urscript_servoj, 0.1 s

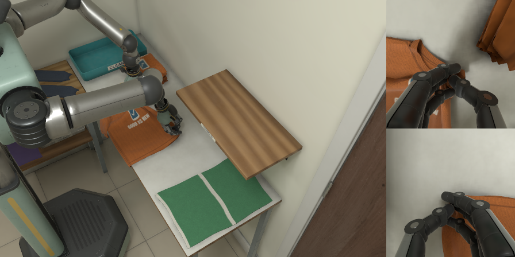R joints 86 6 -126 76 -61 -13 -26, 591 -106 815, 25 -21 -94, -96 -20 -21, 0, tips 0 -3 143, 23 -5 143, 0 12 150, -23 -5 143. L joints 87 25 -125 85 -54 0 -18, 540 178 810, 1 0 -100, 98 20 0, 0, tips 0 6 144, 23 6 143, 0 -10 150, -23 3 143. Torso joints 804. Base. Camera 105 -1028 2130, 33 53 -78, 85 -52 1
servoj([1.5081, 0.1041, -2.2064, 1.3335, -1.0645, -0.2341, -0.4615]) # right
rq_move(255) # right
set_thumb([0.000, -0.003, 0.143]) # right
set_index([0.023, -0.005, 0.143]) # right
set_middle([0.000, 0.012, 0.150]) # right
set_ring([-0.023, -0.005, 0.143]) # right
servoj([1.5257, 0.4407, -2.1756, 1.4869, -0.9389, 0.0007, -0.3120]) # left
rq_move(255) # left
set_thumb([0.000, 0.006, 0.144]) # left
set_index([0.023, 0.006, 0.143]) # left
set_middle([0.000, -0.010, 0.150]) # left
set_ring([-0.023, 0.003, 0.143]) # left
set_torso([0.804])
set_base([0.000, 0.000, 0.0000])

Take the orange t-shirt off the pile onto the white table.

servoj([1.4706, 0.0888, -2.1810, 1.2677, -1.0822, -0.2699, -0.4997]) # right
rq_move(254) # right
set_thumb([0.000, 0.007, 0.137]) # right
set_middle([0.000, -0.007, 0.142]) # right
set_ring([-0.023, -0.007, 0.143]) # right
servoj([1.5108, 0.4176, -2.1793, 1.4269, -0.9275, 0.0200, -0.3375]) # left
set_thumb([0.000, -0.005, 0.138]) # left
set_index([0.023, 0.006, 0.144]) # left
set_middle([0.000, 0.007, 0.143]) # left
set_torso([0.802])
set_base([0.000, 0.000, -0.0004])
